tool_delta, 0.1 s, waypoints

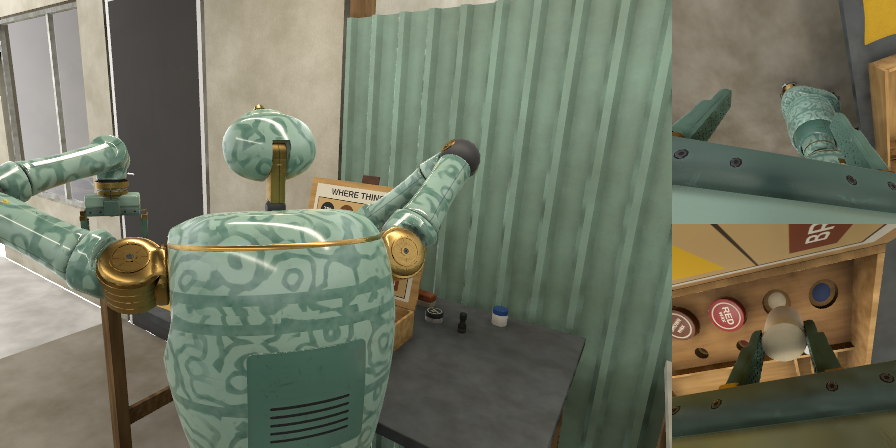R 107 474 1166, 2 100 1, 83 -1 -55, 43. L -510 311 1008, 0 100 0, 94 0 34, 110. Base. Camera 599, 1 23 97, 100 -4 0

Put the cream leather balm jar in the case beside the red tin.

R500491532500499501494 L500500500500500500500 B500500500
